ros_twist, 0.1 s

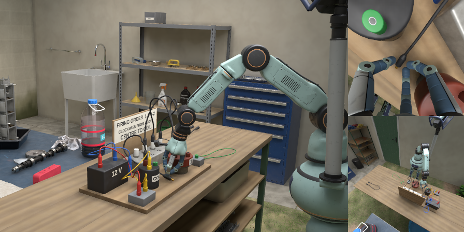R 543 275 897, 23 8 -97, 33 -94 0, 19, tips 0 -33 147, 8 5 147, -8 5 147. Base. Camera -187 1554 1491, 48 -85 -24, -87 -50 3

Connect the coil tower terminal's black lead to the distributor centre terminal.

twist: {linear: {x: 0.013, y: 0.006, z: -0.045}, angular: {x: 0.00, y: 0.00, z: 0.00}}
gripper: {position: 0.019}
thumb: {thumb_x: 0.000, thumb_y: 0.000, thumb_z: 0.000}
index: {index_x: 0.000, index_y: 0.000, index_z: 0.000}
middle: {middle_x: 0.000, middle_y: 0.000, middle_z: 0.000}
cmd_vel: {linear: {x: 0.000, y: 0.000}, angular: {z: 0.00}}
